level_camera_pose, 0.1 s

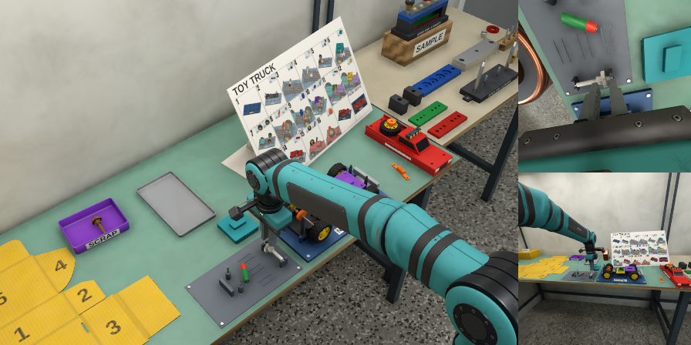R 16 1040 847, 0 100 0, -65 0 76, 16. Camera 1098, -1 70 72, 100 1 0
R504760462500600500435500576016

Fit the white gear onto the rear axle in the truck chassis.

R504763462
